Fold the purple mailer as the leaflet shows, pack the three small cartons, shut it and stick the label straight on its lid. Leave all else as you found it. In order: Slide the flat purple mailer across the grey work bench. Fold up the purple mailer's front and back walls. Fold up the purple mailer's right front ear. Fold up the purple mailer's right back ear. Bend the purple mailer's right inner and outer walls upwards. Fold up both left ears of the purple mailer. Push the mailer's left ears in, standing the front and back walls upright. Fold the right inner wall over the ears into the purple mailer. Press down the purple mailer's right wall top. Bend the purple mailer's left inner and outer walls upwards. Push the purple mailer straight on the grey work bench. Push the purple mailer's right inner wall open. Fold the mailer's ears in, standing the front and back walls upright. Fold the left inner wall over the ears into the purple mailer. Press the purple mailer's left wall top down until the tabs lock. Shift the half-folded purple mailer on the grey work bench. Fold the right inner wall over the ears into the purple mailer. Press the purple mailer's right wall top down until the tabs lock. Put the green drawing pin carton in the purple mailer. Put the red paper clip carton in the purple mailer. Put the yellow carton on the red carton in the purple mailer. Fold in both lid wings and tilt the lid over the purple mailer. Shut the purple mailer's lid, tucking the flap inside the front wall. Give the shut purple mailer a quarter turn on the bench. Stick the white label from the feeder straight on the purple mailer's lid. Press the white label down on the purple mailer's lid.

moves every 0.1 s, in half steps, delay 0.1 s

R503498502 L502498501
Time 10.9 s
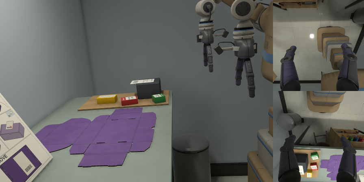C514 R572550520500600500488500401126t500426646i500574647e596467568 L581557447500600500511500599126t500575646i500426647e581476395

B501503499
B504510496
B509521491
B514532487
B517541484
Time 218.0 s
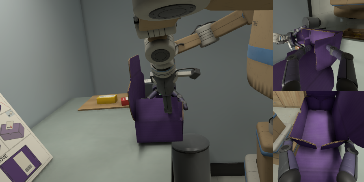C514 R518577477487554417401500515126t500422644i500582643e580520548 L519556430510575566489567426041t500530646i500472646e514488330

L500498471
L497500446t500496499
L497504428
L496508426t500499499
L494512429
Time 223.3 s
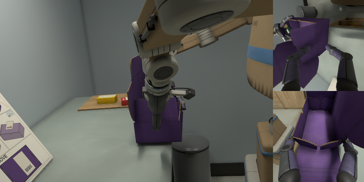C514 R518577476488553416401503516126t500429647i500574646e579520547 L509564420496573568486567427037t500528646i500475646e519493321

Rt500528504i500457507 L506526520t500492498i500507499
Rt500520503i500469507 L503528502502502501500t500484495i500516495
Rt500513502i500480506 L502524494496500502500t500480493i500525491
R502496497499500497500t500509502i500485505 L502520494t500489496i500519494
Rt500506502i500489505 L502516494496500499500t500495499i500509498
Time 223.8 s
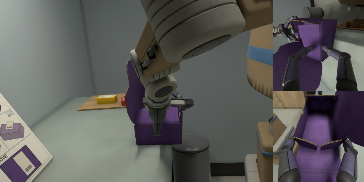C514 R518577477488553416401503516126t500429646i500575645e579520547 L509569426499567574487574433018t500517643i500483643e518500323

R502496497t500505502i500491504 L503518495493500500500t500502502i500501501
Rt500505502i500491504 L502520497489500502500t500504503i500500501
Rt500510503i500482506 L503520499487500501500
Rt500516504i500473507 L503514499490500501500i500503500
Rt500517504i500471508 L502510497
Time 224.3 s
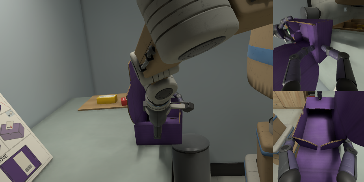C514 R518577477488553416401503516126t500428646i500577645e579520547 L509573425499571571487570430020t500517644i500481645e517500325

Rt500518504i500471507 L502508497494500501500
Rt500519504i500470507
hold
Ri500472507
Rt500511503i500482506 L502508497
Rt500508502i500487505 L502514497498500499500
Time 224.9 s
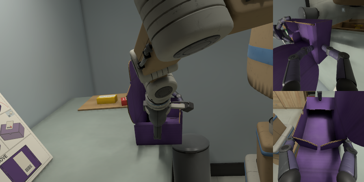C514 R518577477488553416401503516126t500429646i500575646e579520547 L509573425498572569486568428022t500518645i500480645e516499326

Rt500507502i500488504 L501516496500500500500
Rt500513503i500479506 L501516496
Rt500516504i500474507 L501512496t500499499i500509498
Rt500518504i500472507 L502510494t500498499i500511497
Rt500520504i500469507 L502510494i500513497
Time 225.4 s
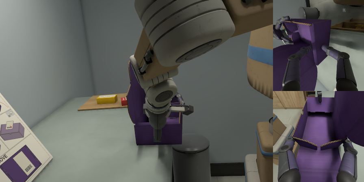C514 R518577476488553416401503516126t500429646i500575645e579520547 L509575425499571570486569429023t500517645i500478646e516501326

Ri500470507 Lt500498499i500514496
Rt500514503i500479506 Lt500497499i500515495
Rt500510503i500485505 Li500517495
Rt500507502i500489504 Lt500496499i500518494
Rt500505502i500492504 Lt500495499i500519494
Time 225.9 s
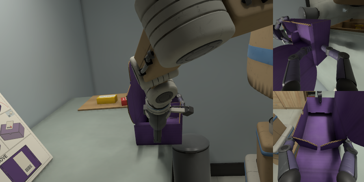C514 R518577476488553416401503516126t500429646i500575645e579520547 L509575425498571570486569429019t500515643i500480645e516501326

Rt500509503i500487505 Lt500494498i500518494
Rt500516504i500475507 Lt500493498i500518494
Rt500521505i500467508 Lt500492497i500519493
Rt500519504i500470507 L504502498493500500500t500491497i500520492
L504502505479500503500t500490497i500522491
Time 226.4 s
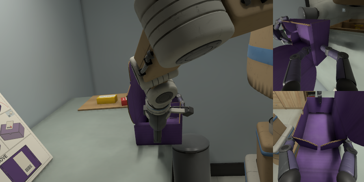C514 R518577476488553416401503516126t500429646i500576646e579520547 L509576425498572570486569429013t500513643i500484644e516501326

Rt500519504i500471507 L506502509468500505500t500494498i500514495e464460570
Ri500473507 L507502512467500507500t500499500i500502500
Rt500513503i500481506 L507506512470500506500t500501500i500497501
Rt500509503i500487505 L505506510472500506500t500504500i500495500
Rt500507502i500490504 L505508510473500504500t500501500i500498500
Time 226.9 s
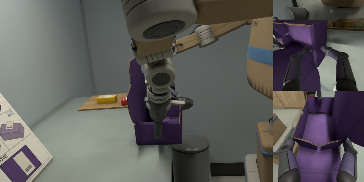C514 R518577477488553416401503516126t500429646i500575645e579520547 L509576426495585552484551415013t500513643i500484645e510493340

Rt500511503i500484505 L503508509472500506500t500502500i500498499
Rt500518504i500473507 L503508507472500506500t500502500i500498500
Rt500520504i500470507 L503510507471498505500i500498500
Rt500522504i500468507 L501510506470498506500t500505501i500496501
Rt500521504i500470507 L501510506471500508500t500506502i500495501
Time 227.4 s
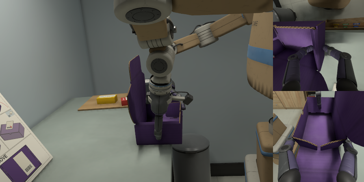C514 R518577477488553416401504516126t500429646i500575645e579520547 L510579428492595530482529406026t500520644i500478645e506487359

Rt500514503i500480506 L502510504471500508500t500501501i500502500
Rt500510503i500486505 L502514501467500507500t500492499i500513497
Rt500508502i500490504 L501512498470500506500t500482494i500527490
L502506494t500472488i500538481
Rt500513503i500480506 L500500493t500471485i500536479
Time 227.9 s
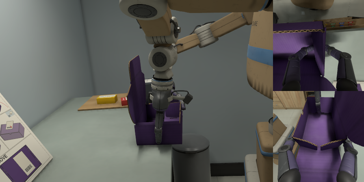C514 R518577476488553416401504516126t500429646i500576645e579520547 L510582428486599504482502402021t500521644i500483644e509485381

Rt500519504i500472507 L499498490504500501500t500471485i500536479
Rt500518504 L500496493506500499500t500472486i500536478
Rt500519504i500472507 L500494493506500499500t500475488i500535479
Rt500515504i500480506 Lt500482492i500529484
Rt500511503i500486505 L500496493504500501500i500529484
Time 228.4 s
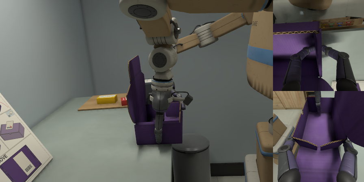C514 R518577476489553416401504516126t500429646i500575645e579520547 L509583427487599505482502402011t500513642i500486644e509485379

Rt500508503i500490504 L500498493t500489496i500522490
Rt500506502i500492503 L501498491503498499500t500493498i500517493
Rt500510503i500487505
Rt500516504i500477507 L502498494494500501500t500490496i500522490e505492515
Rt500522505i500467508 L501500496489500502500t500486494i500527486
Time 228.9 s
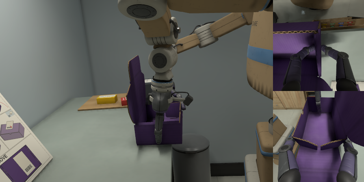C514 R518577476489553416401504516126t500429646i500577645e579520547 L509582426487599507482505402013t500514644i500484645e508485377

L500498500492500502500t500483492i500531483
Rt500520504i500470507 L502498501t500484492i500529484
Ri500471507 L502498501497500501500t500484493i500528486
Rt500519504 L503498499t500491496i500516493
L501494498499500497500t500498499i500503499
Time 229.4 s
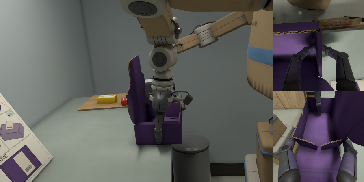C514 R518577476489553416401504516126t500430647i500576645e579520547 L509583426486599502482499402011t500513643i500486645e509484381

Rt500520504i500470507 L502492497501500496500t500501500i500498500
L501490496501500496500t500502500i500498500
L501490496501500496500
Rt500522504i500469507
hold
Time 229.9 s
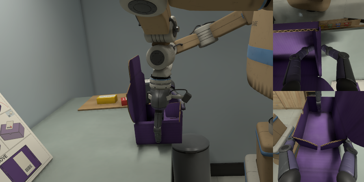C514 R518577476489553416401504516126t500429646i500575645e579520547 L509581426489599502482500402019t500516644i500481646e509483380

L502498497i500503499
Li500504499
hold
Rt500521504i500470507 Li500505498
L501498498502500501500t500500502i500499500
Rt500520504i500471507 L502500497501500503500
L502502497502500504500i500498501
L502502497501500506500i500503499
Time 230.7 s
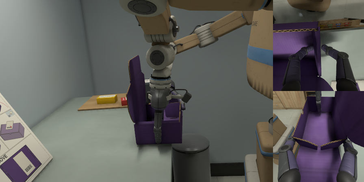C514 R518577476489553416401504516126t500430646i500576645e579520547 L509581426488599502482500402021t500516645i500479646e509483380

L501502498502500504500t500493497i500516495
L501500498503500502500t500482491i500531486
L502498497506500499500t500473484i500543474
L502496494508500498500t500474484i500541473
Ri500472507 Lt500474485i500540474
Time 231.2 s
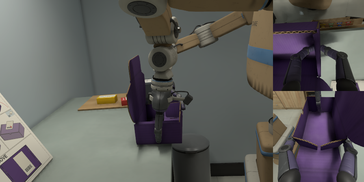C514 R518577476489553416401504516126t500430646i500576645e579520547 L509582426487599505482503402008t500511643i500486644e509484379

L501496498504500501500
Li500540474
Lt500476487
hold
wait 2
L503502499494500501500
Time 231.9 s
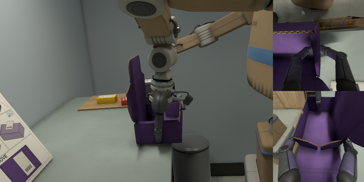C514 R518577476489553416401504516126t500430646i500576645e579520547 L509582426487599508482505402007t500509643i500486645e508484376

L502506501489500502500
L502506501486500503500
L502502501486500503500
L503504499484500502500
L503504499484500502500
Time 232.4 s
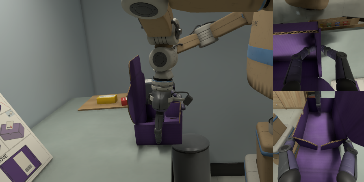C514 R518577476489553416401504516126t500430646i500576645e579520547 L509583426485599498482495402007t500510643i500487645e510485383

L503504499486500503500
L503506499486500503500
Lt500474484i500537475
hold
hold
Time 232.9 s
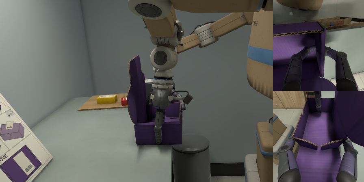C514 R518577476489553416401504516126t500430646i500576645e579520547 L509583426483598488482485403006t500511644i500488644e513485391

L502504497507500500500
L502502494516500498500
L502502494522500495500
L502502494522500495500
L502502494522500495500
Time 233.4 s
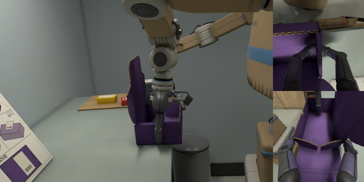C514 R518577476488553416401504516126t500430646i500576645e579520547 L509583426485599499482496402006t500510643i500488644e510485385

L502502494522500495500
L502502494522500495500
L502500497521500497500t500477486i500538474
L502500497514500497500e496504466
hold
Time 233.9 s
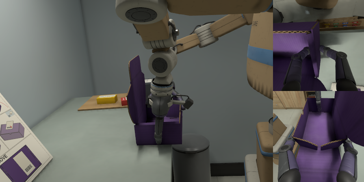C514 R518577476489553416401504516126t500430646i500576645e579520547 L509583426488598517482514403005t500508642i500487645e507487370

hold
Lt500478488i500539473
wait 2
L503500499494500501500t500483492i500534479
L503500502486500503500t500489496i500526486
L502500504482500502500t500493498i500521490
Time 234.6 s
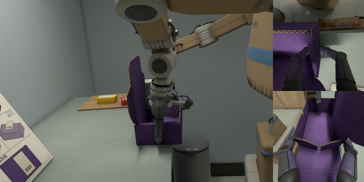C514 R518577476489553416401504516126t500430646i500576645e579520547 L509583426488598516482514403005t500508642i500487645e507486370

L502500504481500504500t500495499i500517492
L503502502481500504500t500496499i500514494
L503502502481500504500t500496499i500511495
Lt500496499i500510496
Lt500496499i500508497
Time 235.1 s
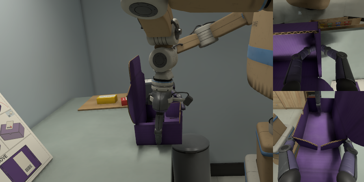C514 R518577476489553416401504516126t500430646i500576645e579520547 L509583426485599500482497402008t500512644i500488645e510485383

Lt500496499i500506498
hold
Lt500495498i500505498
Lt500493498i500507498
hold
Lt500494498i500507498
Lt500493497i500510496
Lt500487494i500517492
Rt500515503i500479506 Lt500485494i500520491
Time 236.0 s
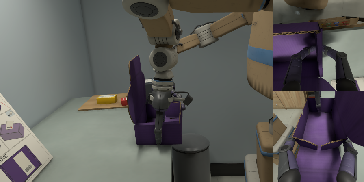C514 R518577476489553416401504516126t500430646i500576645e579520547 L509583426485599498482495402009t500512645i500487645e510485384

Rt500505502i500493503 Lt500485493
Rt500499500i500501500
Rt500497500i500503498
Rt500495499i500504497
Rt500487493i500509493
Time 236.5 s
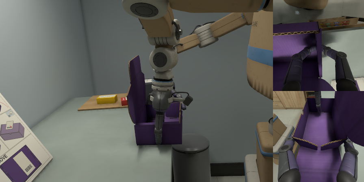C514 R518577476489553416401504516126t500426646i500579644e579520547 L509583426485599498482495402006t500511644i500489644e510485384

Rt500487493i500509494
Rt500492495i500504498
Rt500498499i500499501
hold
R503496502t500502501i500497502
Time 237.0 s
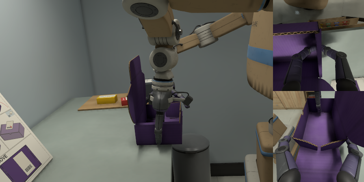C514 R518577476489553416401504516126t500414640i500585640e579520547 L509583426485599498482495402006t500511644i500489644e510485384

R506492516t500502501
R509486534501504503500
R511480545501504506500e524480525
R515478546500502507500t500505503i500495503
R526476534498500506500t500511506i500489506
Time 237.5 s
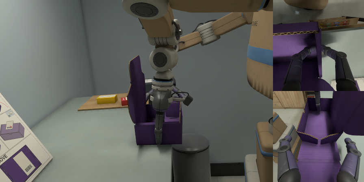C514 R519575484486553417402501518126t500416641i500583641e582518551 L509583426485599498482495402005t500511644i500489644e510485384

R536474519496500502500t500511505i500489505
R537468505494500501500t500509503i500490503
R532462492492498502500t500506500i500489501
R518458480491498503500t500504500i500487500
R504458472490498501500t500504500i500488500
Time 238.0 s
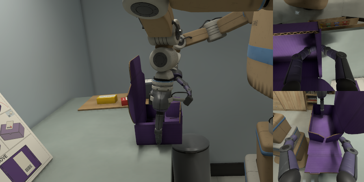C514 R527567487484549414402499518120t500430646i500567647e592516557 L509583426485599498482495402005t500510644i500489644e510485384

R497466465490500501500t500510500i500488500
R494476458492500502500t500510500i500488500
R492484457494500501500t500509500i500487500
R491490458494500501500t500507500i500488500
R491494458494500501500t500507500i500488500
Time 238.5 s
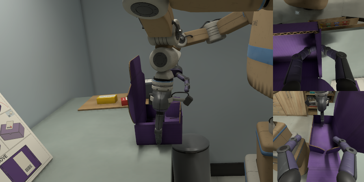C514 R525561477484543411402500517089t500443646i500548646e591517556 L509583426485599498482495402005t500510644i500489644e510485384

R491496456494500501500t500508500i500488500
R490498457494500501500t500508500i500490500
R490498457t500509500i500495500
R491498458497500501500t500509500i500496500
R491500458496500502500t500509500e480508482
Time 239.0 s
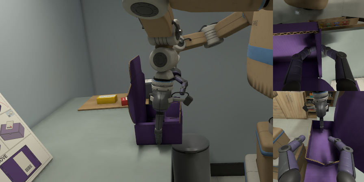C514 R523560467484539409401500517064t500455646i500535646e586521552 L509583426485599498482495402005t500510644i500489644e510485384

R490500457494500501500t500510500
R488500459t500503499i500493499
R491500463497502501500t500504500i500499500
R491500466t500505499i500493499
R492500468t500503500i500503500
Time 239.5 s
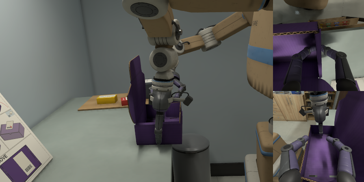C514 R520561457484536408402500517050t500464646i500530646e582524547 L509583426485599498482495402005t500510644i500489644e510485384

R491502470499500502500
R492504471i500504501
R492504471
R492504471
R490506472 Li500517493
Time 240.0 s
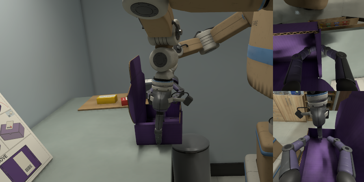C514 R517562450484535408401500517050t500467646i500533647e578526542 L509583426485599498482495402005t500510644i500489644e510485384

R491506470
R492506471
R491504473
R491504473
R495502482
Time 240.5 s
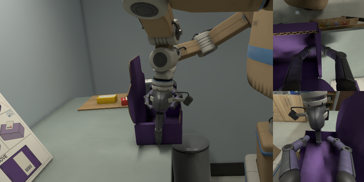C514 R514564443484535408401500517050t500467646i500533647e574528536 L509583426485599498482495402005t500510644i500489644e510485384

hold
hold
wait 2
R496498481498500499500
R492500461
R490502450
